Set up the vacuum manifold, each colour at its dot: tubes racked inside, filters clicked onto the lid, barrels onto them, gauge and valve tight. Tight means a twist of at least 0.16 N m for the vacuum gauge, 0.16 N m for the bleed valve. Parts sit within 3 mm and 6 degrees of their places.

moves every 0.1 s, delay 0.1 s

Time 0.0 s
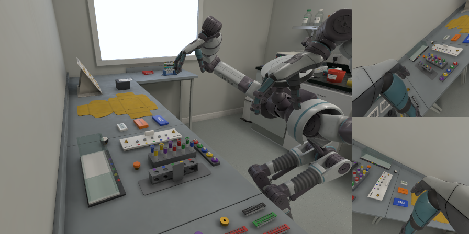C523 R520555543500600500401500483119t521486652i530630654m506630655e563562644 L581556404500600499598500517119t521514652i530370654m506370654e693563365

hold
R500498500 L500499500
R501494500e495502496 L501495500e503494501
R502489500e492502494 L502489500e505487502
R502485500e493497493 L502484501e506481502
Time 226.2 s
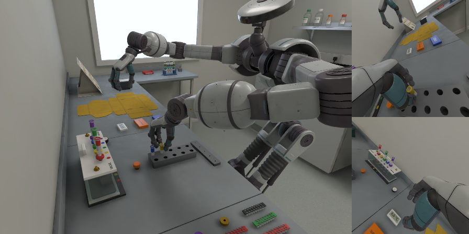C523 R432573522500600500429499430052t521522653i533594654m509595654e503540640 L487617445496600503576505435021t521463653i534421654m509421654e595533359

Lt500497500i500505500m500505500
Lt500497500i500505500m500505500
Lt500497500i500505500m500505500
Lt500497500i500505500m500505500
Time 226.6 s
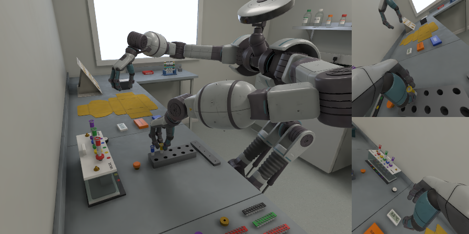C523 R432573522500600500429499430052t521522653i533594654m509595654e503540640 L487617445496600503576505435010t522458653i534427655m509428654e595533359

Lt500501500i500505500m500505500
Lt500499499i500501499m500501499
Lt500493498i499502498m500501498
Lt501487497i499503499m500502498
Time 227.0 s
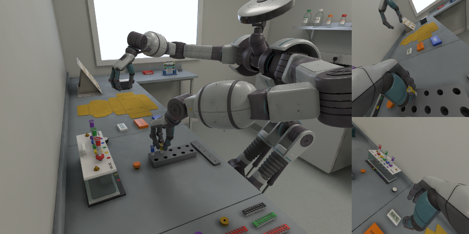C523 R432573522500600500429499430052t521522653i533594654m509595654e503540640 L487617445496600503576505435007t521459653i534431655m509432655e595533359

L500499500t501488497i499504499m499504499
L500495500i499506498m499505498
L500490500i499507497m499506497
L500483500m500505498
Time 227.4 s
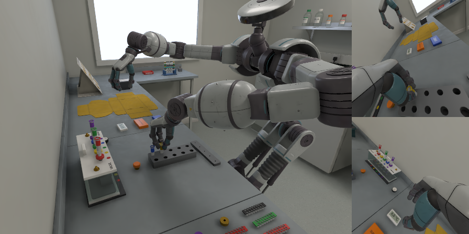C523 R432573522500600500429499430052t521522653i533594654m509595654e503540640 L487616445496600503576505435004t522455653i534430655m509431654e595533359

L500478500t501490497
L499480500
L500486500
L500493500
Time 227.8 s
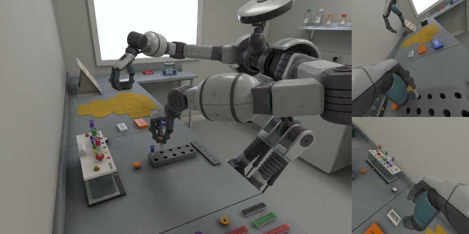C523 R432573522500600500429499430052t521522653i533594654m509595654e503540640 L486608445496600503576505436003t522455653i534431654m509432654e596532359

L500497500
hold
hold
L497486498
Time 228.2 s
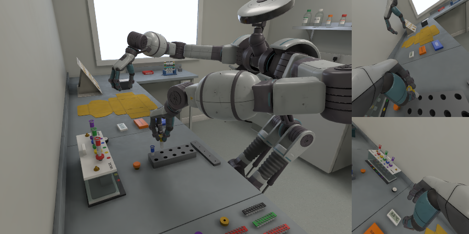C523 R432573522500600500429499430052t521522653i533594654m509595654e503540640 L487606445496600503576505435003t522455653i534431654m509432654e597531358

L494474496500499500500e501490502
L488474493500495500500
L481482488500490499500
L471484481499485498500
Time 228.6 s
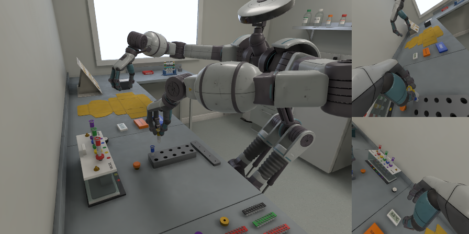C523 R432572522499600500429499430052t521522653i533594654m509595654e503540640 L483598442496600503579505439003t522455653i534431654m509432654e597528359

L462481475499483498500
L458480472499481498500e479486508
L457479472498480499500e478483509
L457478472498480499500e477484510
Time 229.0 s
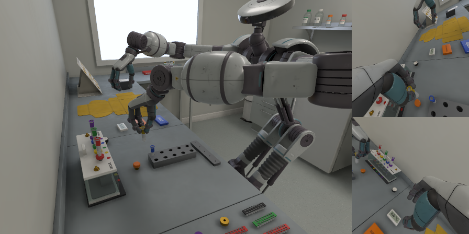C523 R431573522500600500429499430052t521522653i533594654m509595654e503540640 L467590432499600502592502462003t522455653i534431654m509432654e590524361

L457478471498480499500e474485512
L457479471498480499500e474484513
L457477471498481499500e472484515
L458479472497481499500e471484517
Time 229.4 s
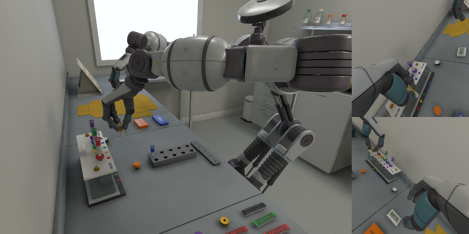C523 R432572522499600500429499430052t521522653i533594654m509595654e503540640 L450580420501600500599499489003t522455653i534431654m509432654e580518366

L460481473497481499500e471485518
L467487479498485500500e475488516
L476497484498489500500
L487514491498494500500
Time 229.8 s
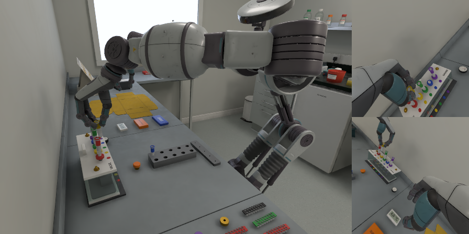C523 R431573523499600500429499430052t521522653i533594654m509595654e503540640 L434573410503600499599497513003t522455653i534431654m509432654e568512373

L496524496
L500520499
L500508500500500501500
L500500501
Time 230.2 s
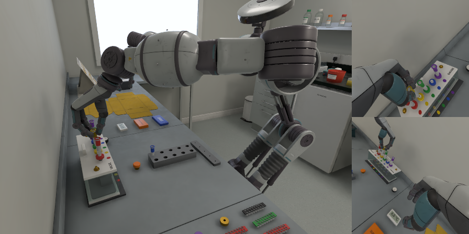C523 R431573522500600500429500430052t521522653i533594654m509595654e503540640 L432581408503600498598497517003t522455653i534431654m509432654e565514374

hold
hold
hold
L500502500
L500504501500500499500
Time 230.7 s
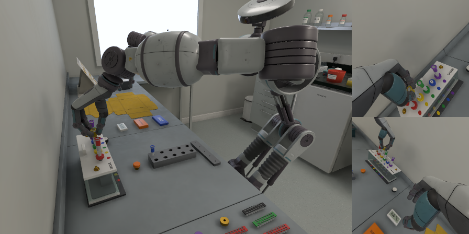C523 R432573522500600500429499430052t521522653i533594654m509595654e503540640 L432580408503600498599498517003t522455653i534431654m509432654e565514374

L499505501
L499504500
L499503499
hold
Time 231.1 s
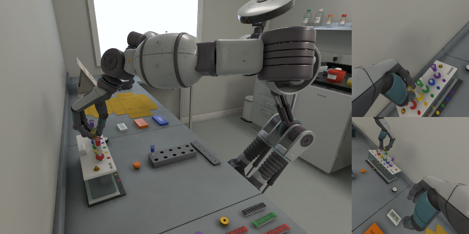C523 R432573522500600500429499430052t521522653i533594654m509595654e503540640 L432582408504600498598497517003t522455653i534431654m509432654e564515374

hold
hold
hold
Lt500492498i499504499m500504498
Lt500497500i500501500m500501500
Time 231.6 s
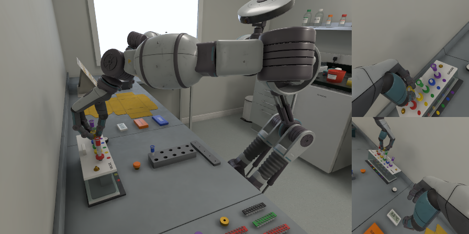C523 R432573522500600500429499430052t521522653i533594654m509595654e503540640 L432582408504600498598497517003t522455653i534431654m509432654e564515374

Lt500501500i500499500m500499500
hold
Lt500501499
Li500499500m500499500
Lt500503500i500497500m500496500
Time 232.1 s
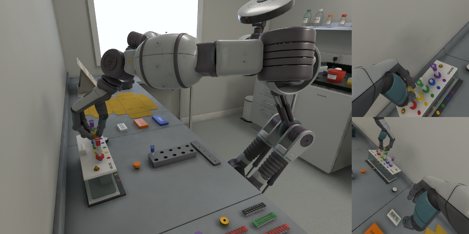C523 R432573522500600500429499430052t521522653i533594654m509595654e503540640 L432582408504600498598497517007t522457653i534429654m509431654e564515374

Lt500507500i500492500m500490500
Li499491500m500489500
Lt500504500i499495500m500494500
Lt500500501
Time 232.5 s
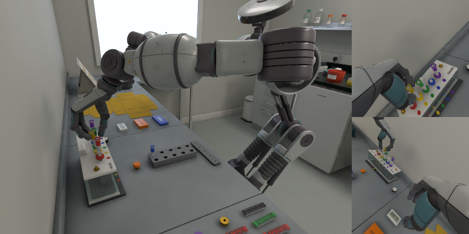C523 R432573522500600500429499430052t521522653i533594654m509595654e503540640 L432583408504600498598497517022t522463653i534421654m509421654e564515374

Lm500501500
hold
hold
hold
L501498500
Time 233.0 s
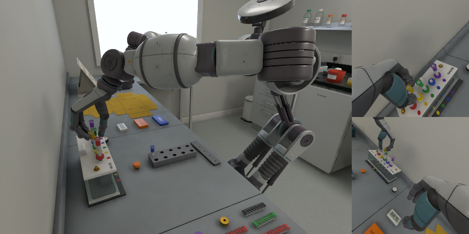C523 R432573522500600500429499430052t521522653i533594654m509595654e503540640 L432582408504600498598497517021t522463654i534421654m509421654e564515374

L501496500500500501500
L501495500501500502500
L501495501
L501494501501500501500
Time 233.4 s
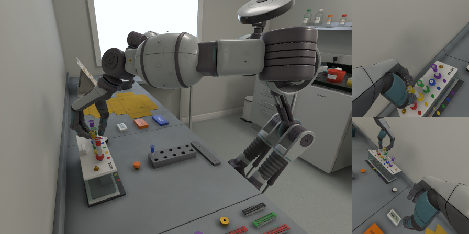C523 R432573522500600500429499430052t521522653i533594654m509595654e503540640 L432581408502600498599498517021t522463654i534421654m509421654e565515374

L500493501501500502500
L500495500
L501496499500500501500e502495500
Le502496500
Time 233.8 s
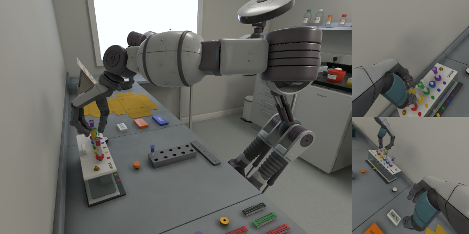C523 R432573522500600500429499430052t521522653i533594654m509595654e503540640 L432579408500600500599500517021t522463654i534421654m509421654e566515373

L500498500
hold
hold
Lt500496499i500502500m500503500
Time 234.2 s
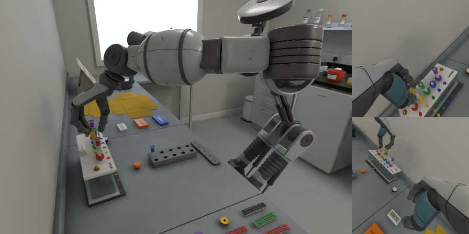C523 R432573522500600500429499430052t521522653i533594654m509595654e503540640 L433578408500600499599500517021t522463654i534421654m509421654e567514373

Lt500494499i500504500m500504500
Lt500495500m500504501
Lt500497500i500504500m500504500
Lt500497500i500504500m500505500
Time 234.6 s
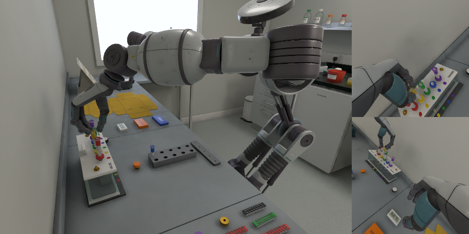C523 R432573522500600500429499430052t521522653i533594654m509595654e503540640 L432578408500600499599500517013t522458653i534424654m509425654e567514373

Li500504500
Lt500499500i500499500m500501500
L500501500t500494499i500501500m500502499
Lt500495499
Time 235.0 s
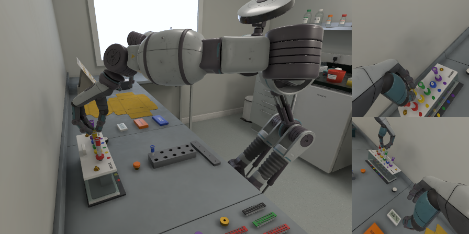C523 R432573522500600500429499430052t521522653i533594654m509595654e503540640 L432578408500600499599500517007t522456653i534428654m509429654e567514373

hold
Lt500496498i499503499m500502499
Lt500496499
hold
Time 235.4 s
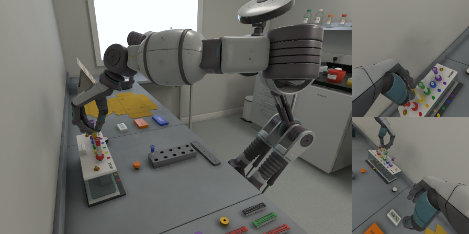C523 R432573522500600500429499430052t521522653i533594654m509595654e503540640 L432578408500600499599500517003t522453652i533429654m509429654e567514373

hold
hold
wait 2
L502501500500500503500
L504501500499500505500
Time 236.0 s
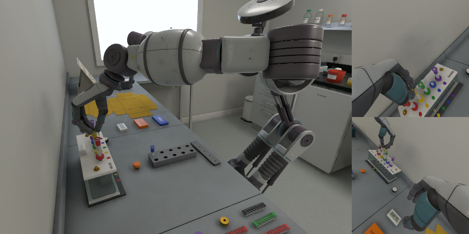C523 R432573522500600500429499430052t521522653i533594654m509595654e503540640 L432578408499600499599501517003t522452653i533429654m509429654e567514373

L505504500499500504500
L503507500
L501507500
hold
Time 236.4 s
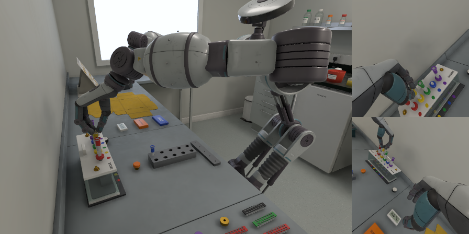C523 R432572522499600500429499430052t521522653i533594654m509595654e503540640 L434578408494600499598506517002t522452653i533429654m509430654e570515371

L499506500
hold
L500506499
L500510498
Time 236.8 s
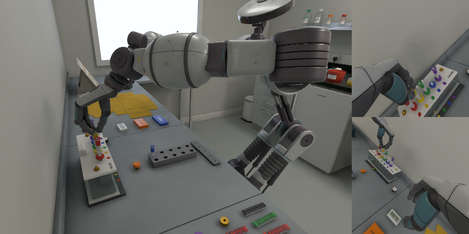C523 R432573523499600500429499430052t521522653i533594654m509595654e503540640 L434579409494600499598506517002t522452653i533429654m509430653e570515371

L499515498
L499518498
L499520499
L500523499
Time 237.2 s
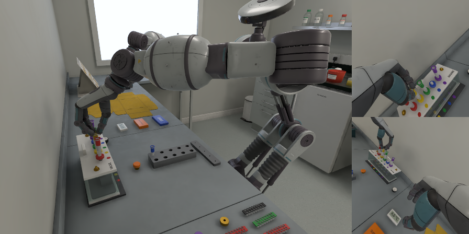C523 R432572523499600500429499430052t521522653i533594654m509595654e503540640 L434580408493600499598507517003t522453653i533430654m509430653e569516371

L500524498e498505500
L499525498e497503501
L499523498
L500517498
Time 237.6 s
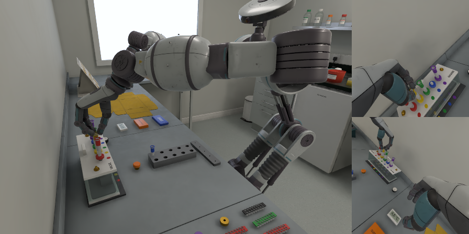C523 R432572523499600500429499430052t521522653i533594654m509595654e503540640 L433580409492600498598508517005t522455653i533430653m509431652e569516371

L500510498
L500504499
L500499500
L500499500
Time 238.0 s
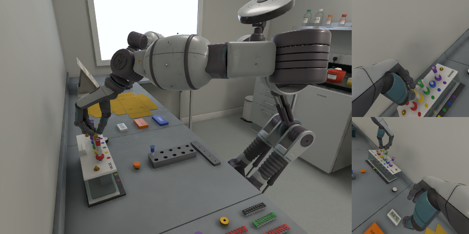C523 R432573523500600500429499430052t521522653i533594654m509595654e503540640 L434580408494600499598506517003t522453653i533430654m509430653e570516371

hold
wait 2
L500500500i500501500
Lt500501500i500498500m500499500
Lt499508500i501494500m500494500
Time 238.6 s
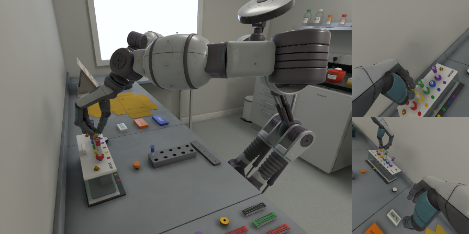C523 R432572522499600500429499430052t521522653i533594654m509595654e503540640 L434579408495600499598505517002t522452653i533430654m509429654e569516371

Lt499512501i501491501m500491501
Li501491501m500491501
Li500495501
Lm500498500
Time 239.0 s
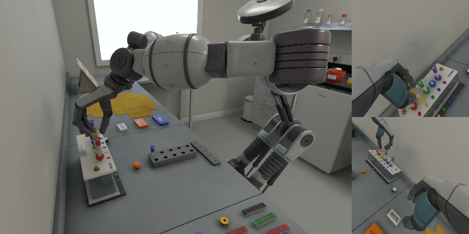C523 R432573522499600500429499430052t521522653i533594654m509595654e503540640 L434579408495600499598506517022t521463653i534420655m509420655e570516371

hold
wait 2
L500495500
L501489501
L505481504e505490500
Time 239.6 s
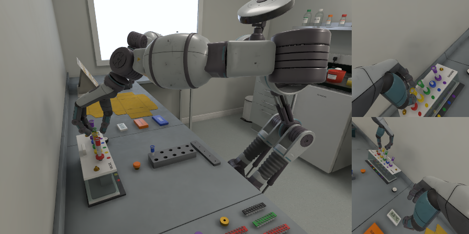C523 R431573522500600500429499430052t521522653i533594654m509595654e503540640 L434578408495600499598506517024t521464654i534419655m509419655e570515371

L512480509
L524495517
L534516524
L538528527e517508490
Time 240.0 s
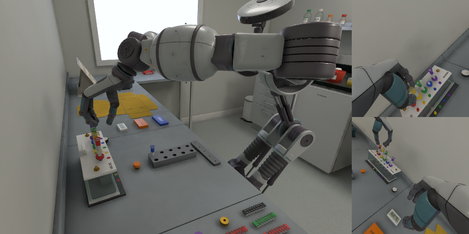C523 R432573523500600500429499430052t521522653i533594654m509595654e503540640 L441574414494600498598506517024t521464654i534419655m509419655e573513370

L537530527e516507491
L537530528e514508492
L537531528e511512493
L537529527e510510494
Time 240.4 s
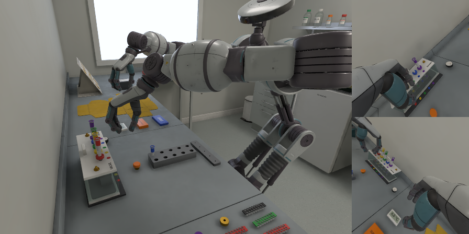C523 R432573522500600500429499430052t521522653i533594654m509595654e503540640 L457586425494600498598507517024t521464654i534419655m509419655e580516366

L537530527e509510494
L537530527e504511497
L535531525e504512496
L524531518e500511498
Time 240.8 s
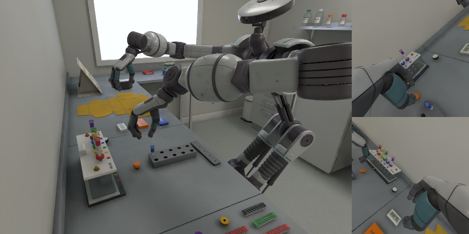C523 R432572522500600500429499430052t521522653i533594654m509595654e503540640 L472598437494600498598507517024t521464654i534419655m509419655e584521364

L514530510e497511499
L505518504
hold
hold
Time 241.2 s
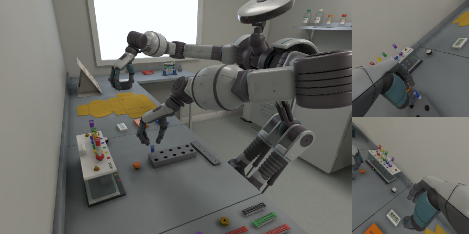C523 R431572522499600500429499430052t521522653i533594654m509595654e503540640 L477608441494600498598506517024t521464654i534419655m509419655e583525363

hold
hold
hold
L499508500501500499500
L498516500
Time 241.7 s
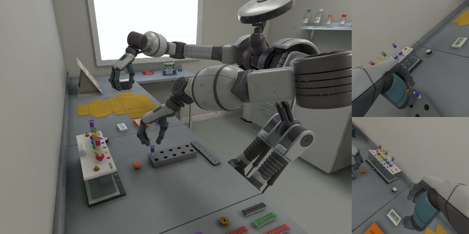C523 R432573522500600500429499430052t521522653i533594654m509595654e503540640 L477608441494600498598506517024t521464654i534419655m509419655e583526363

L498521500
L499518500
L500511500
hold
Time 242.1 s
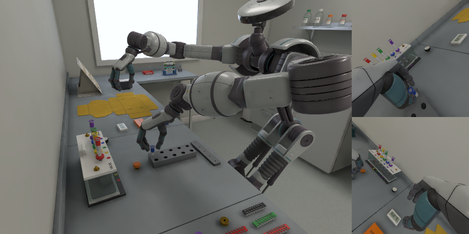C523 R431573522500600500429499430052t521522653i533594654m509595654e503540640 L477616441495600499598505517024t521464654i534419655m509419655e581529364

hold
hold
Lt500497500i500503500m500502500
Lt500494500i500506500m500505500
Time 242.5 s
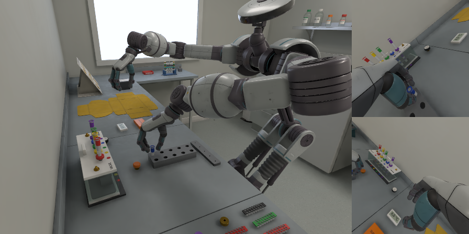C523 R432573522499600500429499430052t521522653i533594654m509595654e503540640 L477616441495600499598505517024t521464654i534419655m509419655e581529364

Lt500494500i500506500m500505500
Lt500494500i500507500m500506500
Lt500495500i500507500m500506500
Lt500495500i500507500m500506500
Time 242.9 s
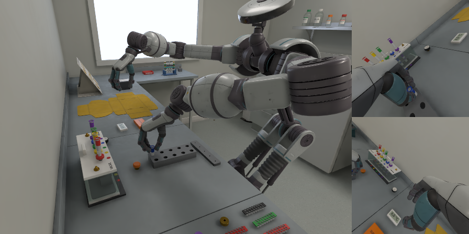C523 R432573522500600500429499430052t521522653i533594654m509595654e503540640 L477616441495600499598505517010t521457654i534427655m509426655e581529364

Lt500499500m500506500
Lt500498499m500501499
Lt501493497i499504498m500502498
L500501500t502487496i499505498m500503498
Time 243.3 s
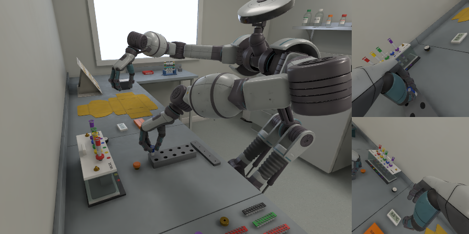C523 R432573522500600500429499430052t521522653i533594654m509595654e503540640 L477616441495600499598505517006t521457654i534431656m509430655e581529364

L500500500t502485496i498507497m499505498e498495501
L500496500e500495500
L500490500t501488497e502495500
L500483500
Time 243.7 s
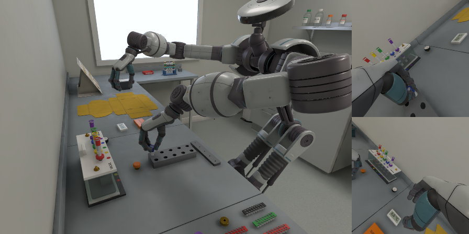C523 R431573522500600500429499430052t521522653i533594654m509595654e503540640 L477615441495600499598505517003t521454653i534431655m508430654e581528364

L500478500m500505498
L500480500
L500484500
L500492500
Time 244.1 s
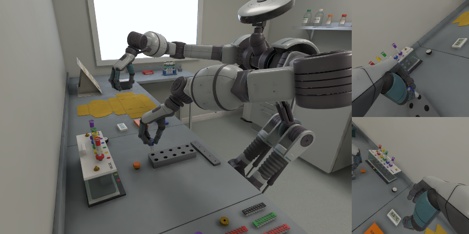C523 R432573522500600500429499430052t521522653i533594654m509595654e503540640 L477607441495600499598505517003t521454653i534431655m509430654e583526363

hold
hold
L492488498
L483476496500500499500e493486505
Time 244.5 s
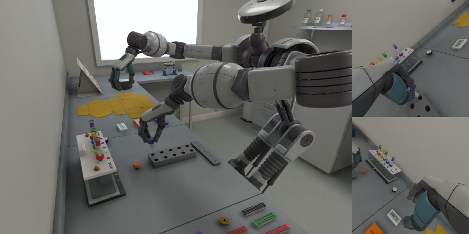C523 R432573522500600500429499430052t521522653i533594654m509595654e503540640 L477606441495600499598505517003t521454653i534431655m509430654e583525363

L470470492e488480508
L460473489500500498500
L454474487499500498500
L452472487499500498500
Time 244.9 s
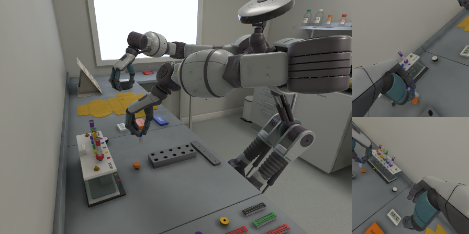C523 R432573523500600500429499430052t521522653i533594654m509595654e503540640 L464594437498600499598502517003t521454653i534431655m509430654e578519366

L454474487500500498500e475485516
L454474487500500499500e475485517
L454473487499500499500e474488518
L454473487499500499500e472489520
